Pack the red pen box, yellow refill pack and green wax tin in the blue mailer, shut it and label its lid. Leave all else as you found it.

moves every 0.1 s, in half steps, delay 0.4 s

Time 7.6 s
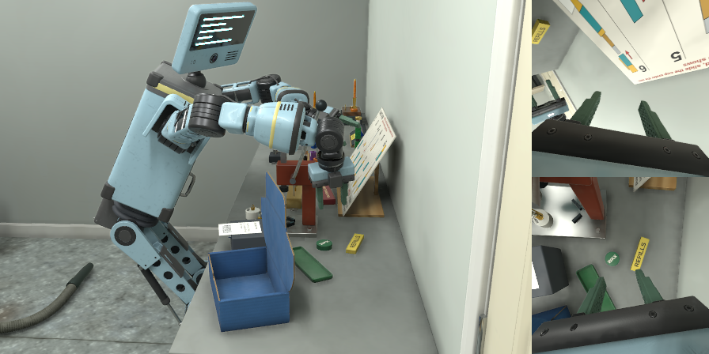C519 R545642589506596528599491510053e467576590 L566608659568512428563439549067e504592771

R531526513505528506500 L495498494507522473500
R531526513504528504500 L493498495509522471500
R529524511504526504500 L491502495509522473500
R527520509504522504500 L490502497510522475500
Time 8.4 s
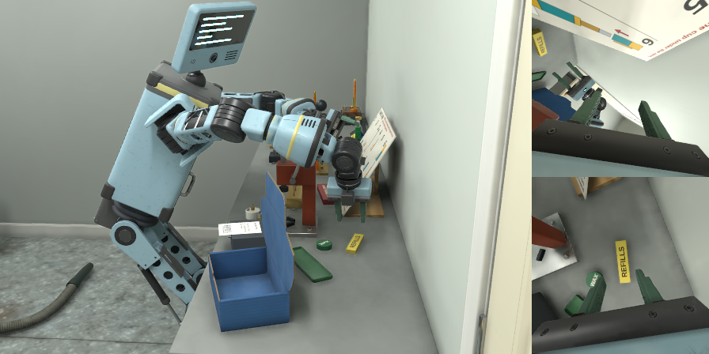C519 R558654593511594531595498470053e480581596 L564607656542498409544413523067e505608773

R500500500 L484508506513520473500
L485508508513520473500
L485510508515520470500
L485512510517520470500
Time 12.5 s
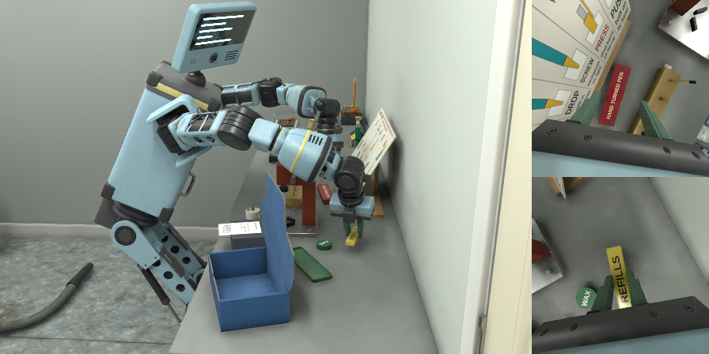C519 R559661595513594532593500463024e482584597 L550652699498597476401496490067e504593772

L500500502
L500500500
R498496500 L500502500500500498490
R483484494 L498512498
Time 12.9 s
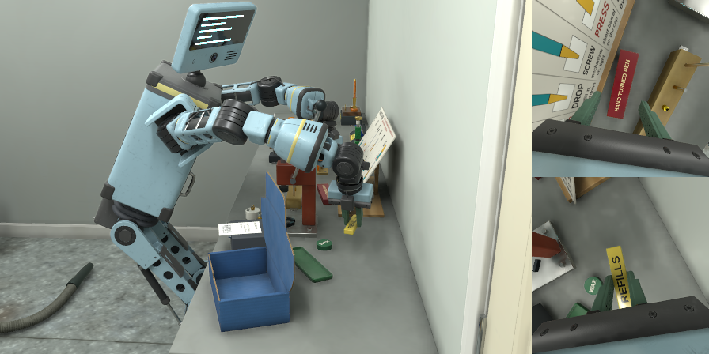C519 R558656593513594532593500463024e480582596 L551655702501598482400500494067e504592772

R467470487500502502500 L496526496
R448454481501504506500 L493538495
R437446478499504508500 L493546493
R432442481501502508500 L495546494
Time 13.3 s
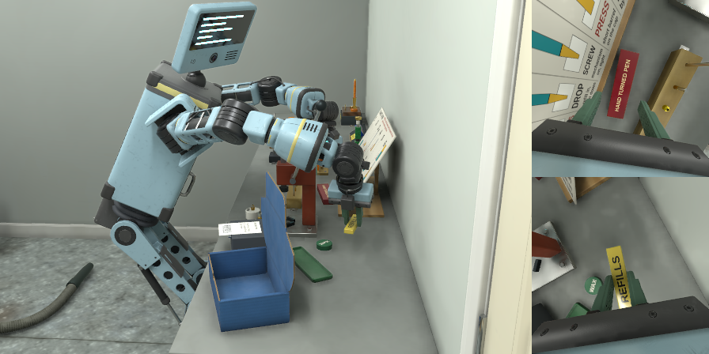C519 R557654592513594532593500463024e479581595 L551656702501598482400500494057e504593773

R428440485503498510500 L499542494
R427440489503496510500 L501534494
R427442493505496510500 L500530496
R426442500507494511500 L500524496
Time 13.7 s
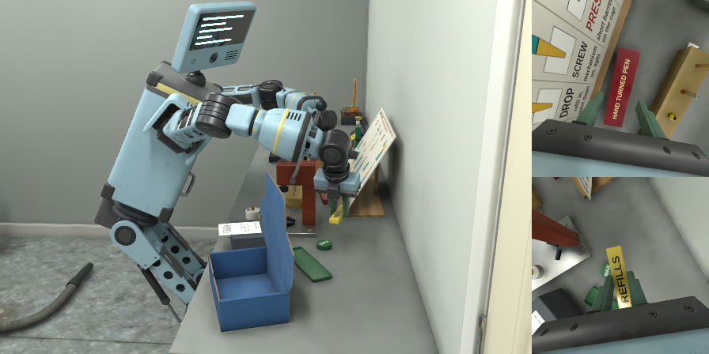C519 R545643589510594532592504461024e466575590 L549665701501598482400500494057e505598772

R422440508509492513500 L500520496500500500480
R421442516511488511500 L502510498
R422444524515486511500e449498489
R425450536519484508500e453500491 L500500500
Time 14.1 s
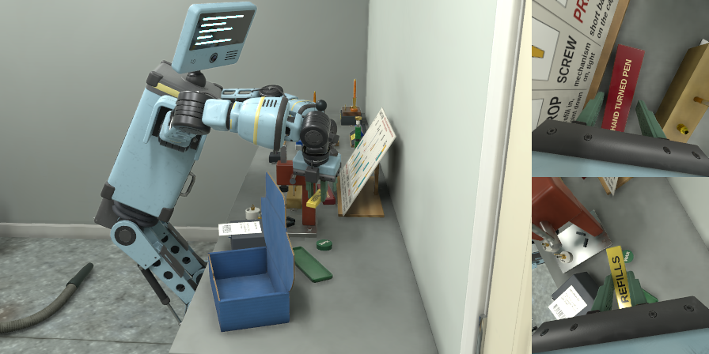C519 R529631588503593536593511464024e453573585 L549671700501598482400500494057e505602770

R428454546521482506500
R435464555522480504500 L500500500500498500494
R442470560524480500500
R447478568526482495500e453510495
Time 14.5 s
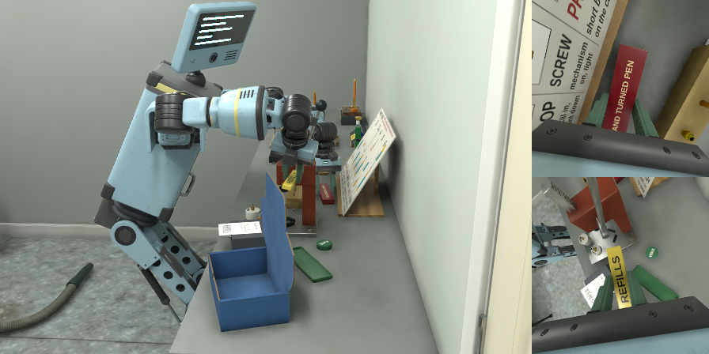C519 R513619593493589545594520474024e441573582 L549673699501598482400500494040e504602769

R451482575525484489500e448502499
R456488581524488483500e442498502 L500500500500500500506
R460494580524492479500e438498504 L500498502
R468496564520496480500e444496508 L500482504
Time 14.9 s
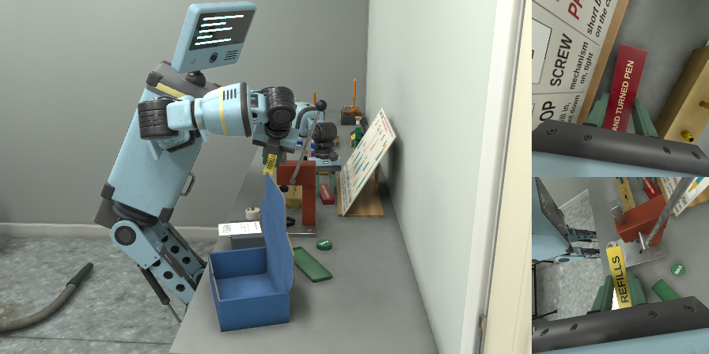C519 R501613606487580558597522491024e431576581 L549673699501598482400500493039e504602770

R478498544513500485500 L499462506
R488500523 L499436510
R497500508502500498500 L499424512
L499432512
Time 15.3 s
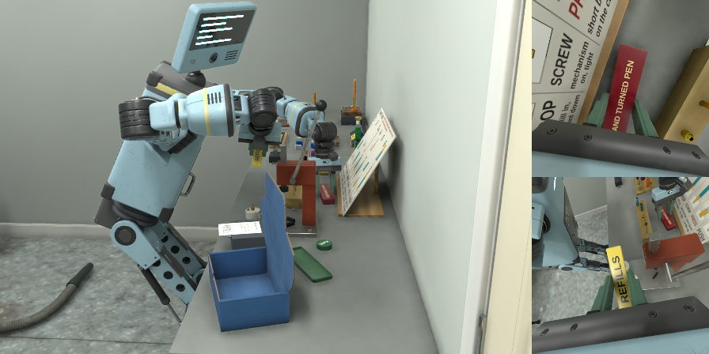C519 R492611622493571570600509500024e419576582 L549671700501598482400500493039e505602770

L499454508
L498478504
hold
L500500500
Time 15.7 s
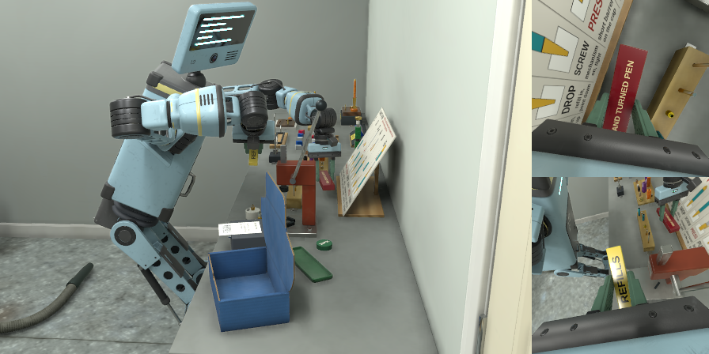C519 R491611626496570571600506500024e416575582 L549657702502598482400500493039e505594774

hold
R498500500 L498498502
R495498507 L491488511502498500500
R491496513 L482472524502496500500e497468530
R489494515 L468456541502494500500e496454555
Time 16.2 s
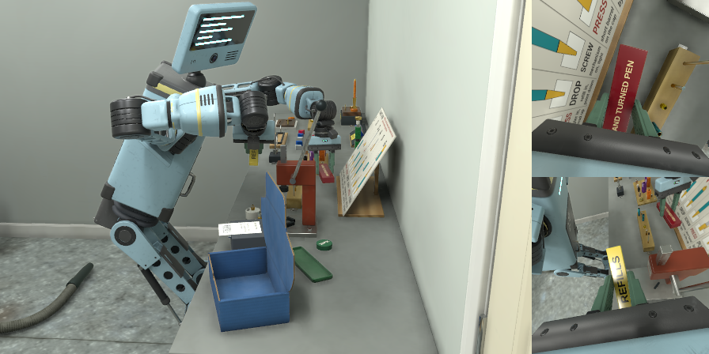C519 R491611626496570571600506500024e416575582 L549654703501598482400500493039e504592775

R487496515 L456448557502490502500e489446571
R488496517 L442450564502490502500
R489494515 L438450565500492502500
R491496515 L430462563500494502500
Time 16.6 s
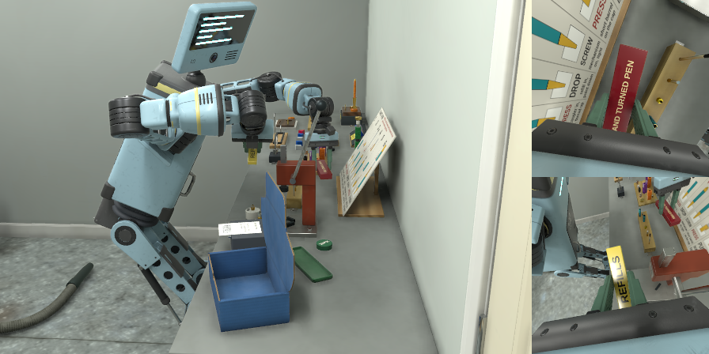C519 R490610628496570571600505500024e415574583 L545649708503599483400501491039e504586781

R491496515 L426468564498496502500
R489494515 L424470564498496502500
R489494513 L424472562498496504500
L422474560500496502500
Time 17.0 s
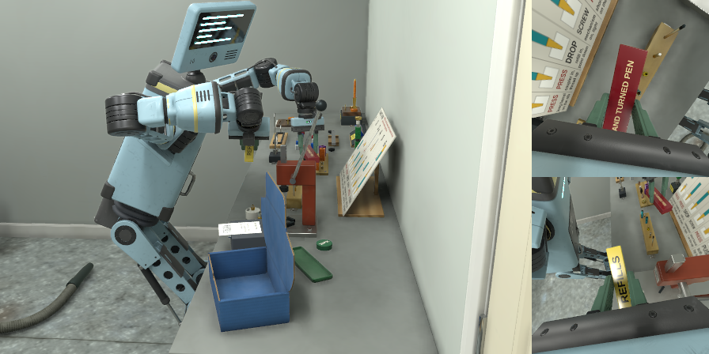C519 R487609631496570571600506500024e413573584 L532639721503599484401501485039e500576799

R498500502 L422476560500494502500
L422476562500494502500e447476570
L422474562500494502500
L424474560500494500500
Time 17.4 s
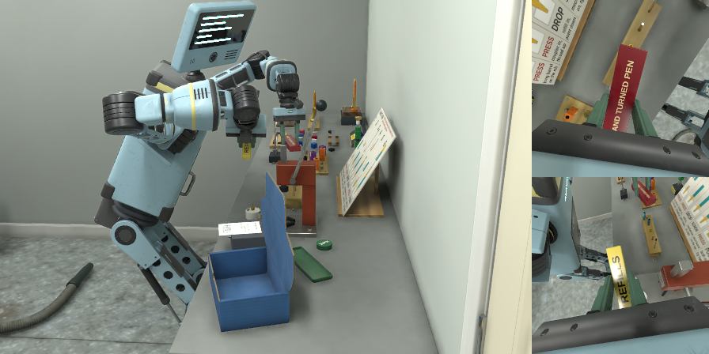C519 R486608634496570571600506500024e411572584 L516633735503598483402500482039e492571817

L429474557500492500500
L444480546502494500500
L461486530502496500500
L481494514e489508515
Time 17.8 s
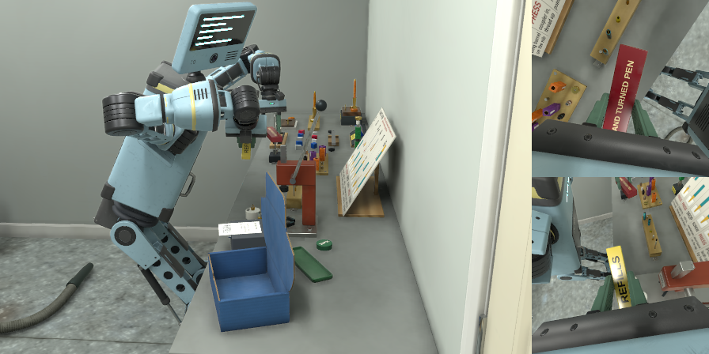C519 R486608634496570571600506500024e411573584 L499628748504598482403500477039e481567832

L494498505
hold
hold
hold
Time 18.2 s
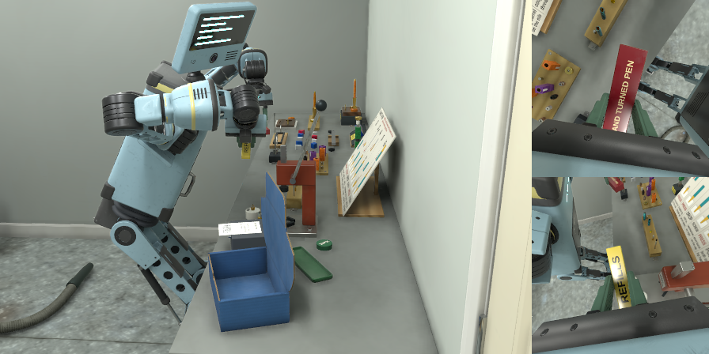C519 R485608634496570571600506500024e411573584 L491625755505598483404501474039e474567840

B500499500
B499497500
B499496500
B498494499
B498492499
B498490499
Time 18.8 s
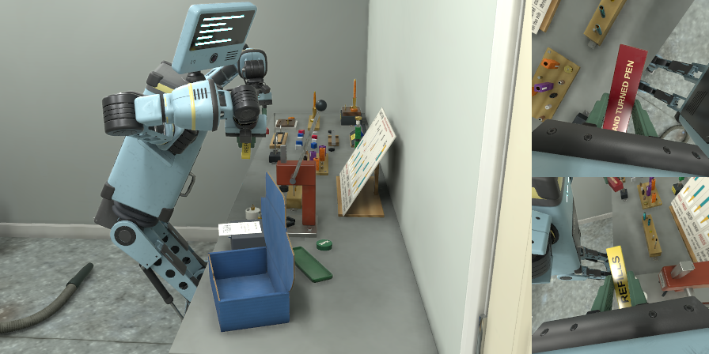C519 R486608634496570571600506500024e411573584 L491625755505598483404500474039e474568839

B497489499
B497487498
B497485498
B496483498
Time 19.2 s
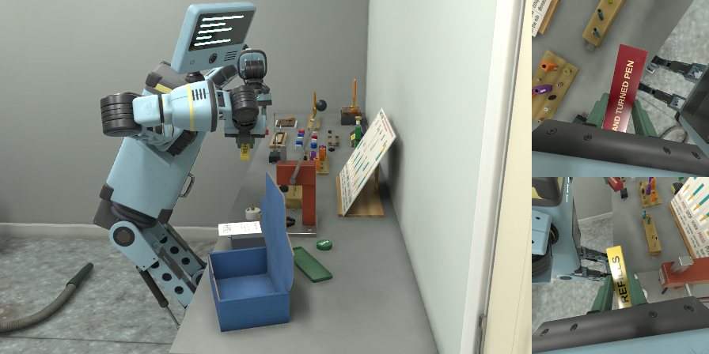C519 R485608631496570571600506500024e410573581 L490625752505598483404500474039e474568836

B495482498
B495480498
B495479498
B495477498
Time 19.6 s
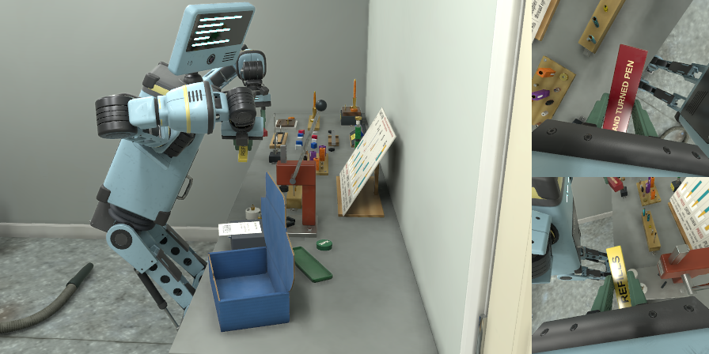C519 R483608624496570571600506500024e408573574 L489625746505598483403500474039e473568829

B494476497
B494474497
B494473497
B493472497
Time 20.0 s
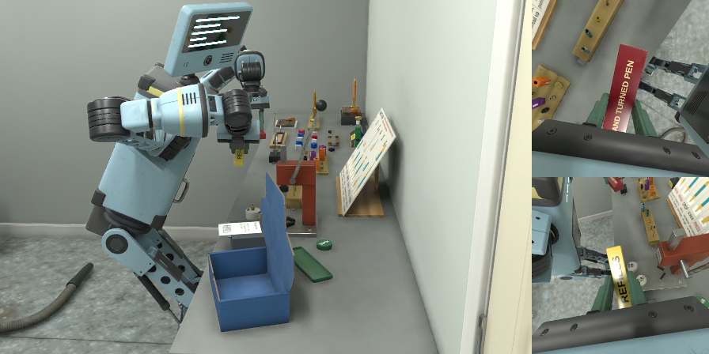C519 R481608615497570571600506499024e406573565 L488625737505598483403500475039e472568819

B493470496
B493469496
B492468497
B492467497
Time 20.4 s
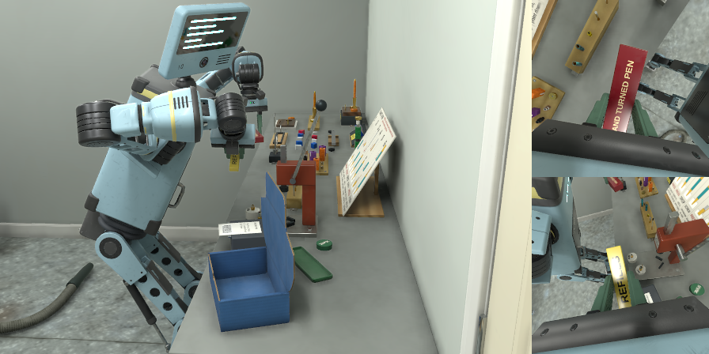C519 R478608603497570571600506498024e402573553 L486625724505598483403500476039e471568807

B492466496
B491465496
B491464496
B491463496
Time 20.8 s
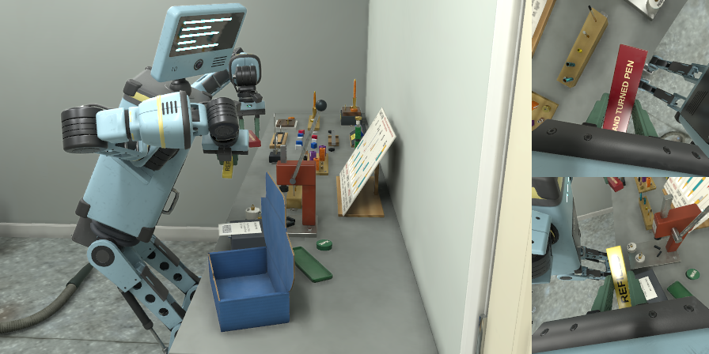C519 R475608588498570572600506497024e398573540 L484625710504599483403500477039e469568793

B491462496
B491461496
B491461495
B490460495
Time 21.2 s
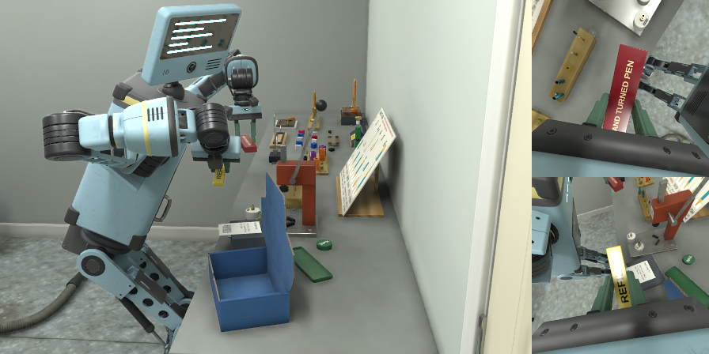C519 R470608572499570572600506496024e393573524 L481625694504598483402500478039e468568776

B490460495
B490460496
B491459496
B491459496
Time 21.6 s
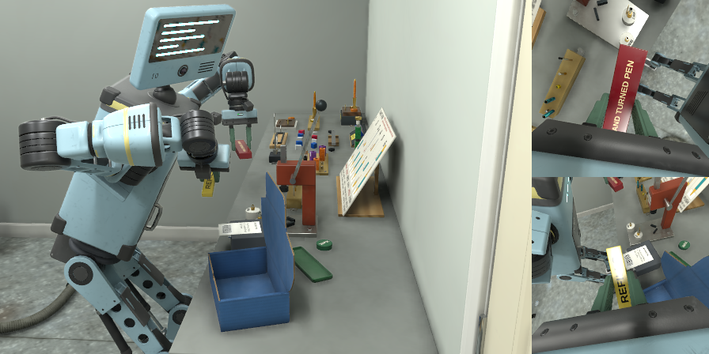C519 R465608554500570572600506494024e388573507 L478625676504599483402500479039e465568758

B490459495
B490459495
B490458495
B490458495
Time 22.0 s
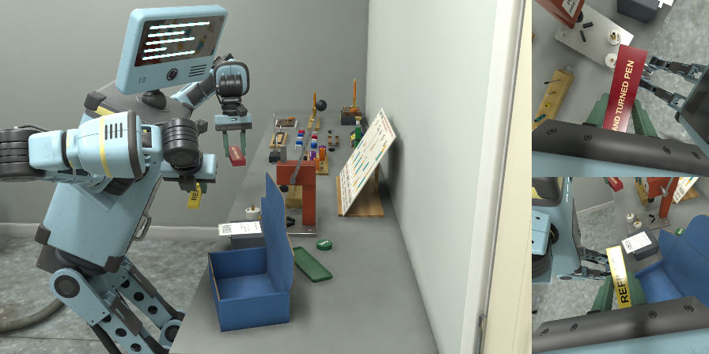C519 R460608536501570571600506493024e382573490 L474625657504598483402500480039e463568740

B490459495
B490459496
B490459496
B490460496
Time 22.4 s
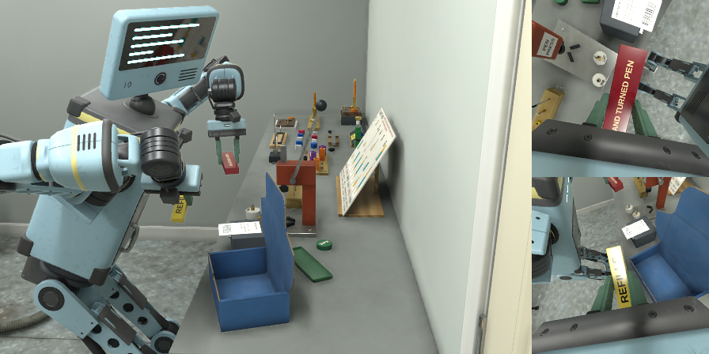C519 R454608517502570571599506492024e375573472 L470625638503598483402500482039e460568721

B490460495
B491460495
B491461496
B491463496
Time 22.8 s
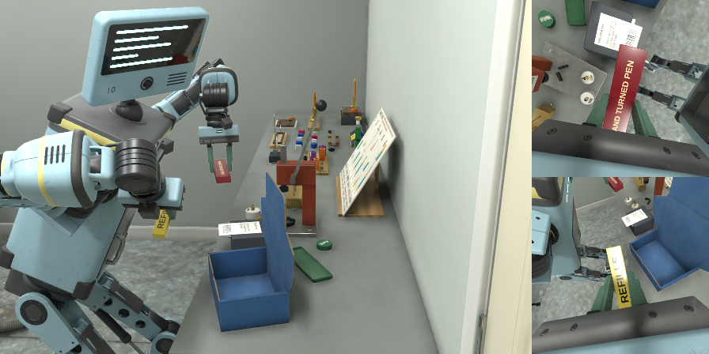C519 R448608498503570571599506490024e369573455 L465625619503598483401500483039e457568702

B491463496
B491463496
B491464496
B492466496
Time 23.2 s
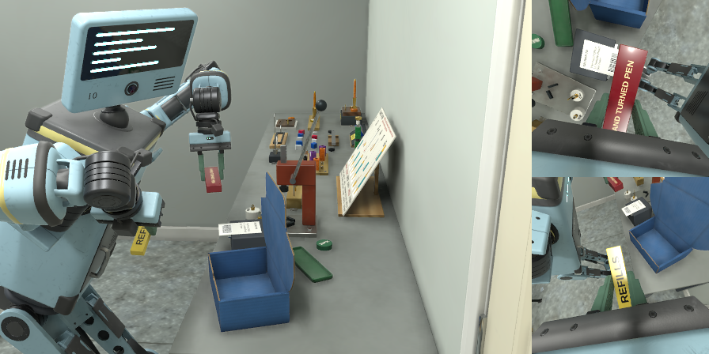C519 R442608481504570571599506489024e362573438 L461625601503599483401500485039e453568685

B492467496
B492467496
B492468497
B493470497
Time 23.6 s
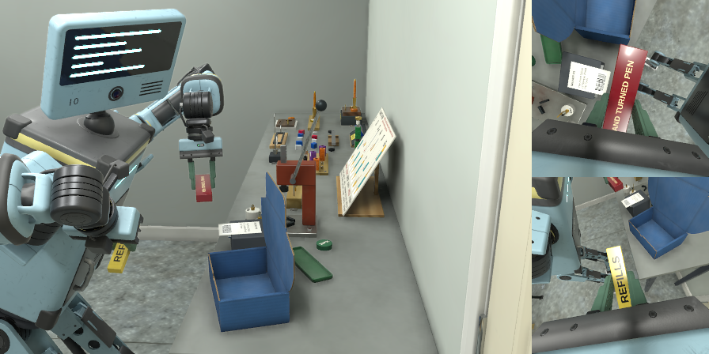C519 R436608464505570571599506488024e356573423 L457625585503599483401500486039e450568668

B493471497
B494472497
B494474497
B494476497
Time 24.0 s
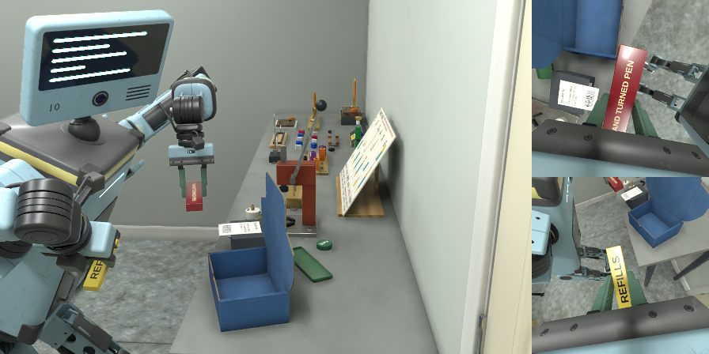C519 R431608450506570571599506487024e350573410 L453625570503599483401500487039e447568654

B494477497
B495478497
B495479498
B496481498
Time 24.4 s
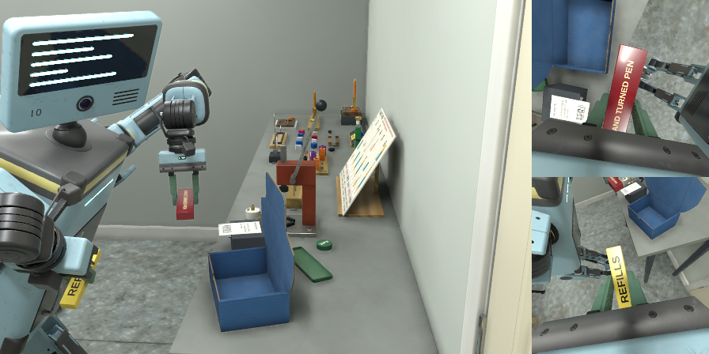C519 R427608438506570571599506486024e346573399 L449625558502599483401500488039e445568642

B496483498
B496485498
B496486499
B497488499
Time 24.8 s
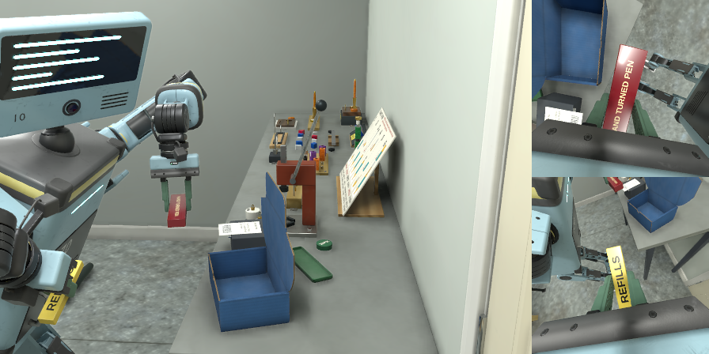C519 R423608428507570571599506485024e342573390 L447625548502599483401500488039e443568633

B498489499
B498491499
B499493499
B499495499
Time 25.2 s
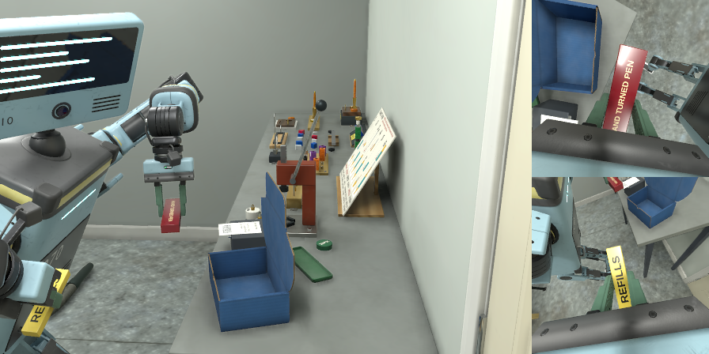C519 R420608422507570571599506485024e339573384 L444625542502599483401500489039e441568627

hold
hold
hold
hold
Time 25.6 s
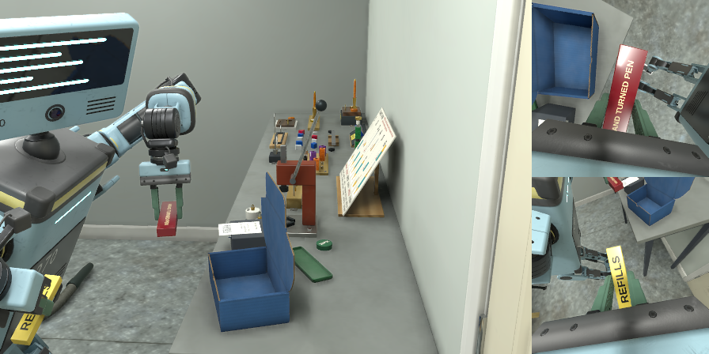C519 R419608418507570571599506484024e338573381 L443625538502599483401500489039e440568623

hold
hold
R511508513506498495500 L514508499
R523518530511496489500 L530516497500498500500
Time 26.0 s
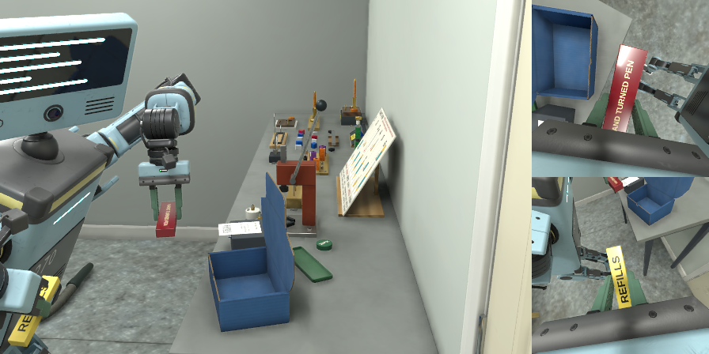C519 R419608418507570571599506484024e338573381 L443625538502598483401500489039e440568623

R539530546518494482500 L546524493500496500500
R550538557524494477500 L553528491500496500500
R557542565526492475500 L561534490500496500500
R559540566524490475500 L565536489500494500500e522520482
